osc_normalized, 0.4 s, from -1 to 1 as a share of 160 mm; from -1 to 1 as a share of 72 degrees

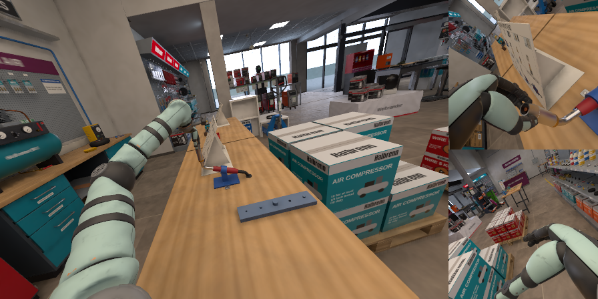R 385 -242 341, 73 58 -37, 57 -81 -14, 81, tips 13 -10 103, 18 89 104, 3 90 105. L 524 651 220, -1 2 -100, -63 -78 -1, 17, tips 12 -25 104, 20 -55 106, 5 -54 105. Base. Head 47 12. Camera 202 70 439, 59 72 -37, 71 -68 -19

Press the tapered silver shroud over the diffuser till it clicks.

[0.000, 0.000, 0.000, 0.000, 0.000, 0.000, -1.00, 0.000, 0.000, 0.000, 0.000, 0.000, 0.000, 0.000, 0.000, 0.000, 0.001, 0.002, 0.016, 0.000, 0.000, 0.000, 0.97, -0.004, 0.009, 0.010, 0.005, -0.011, 0.004, 0.000, -0.010, 0.008, 0.000, 0.000, 0.000, 0.000, 0.000]
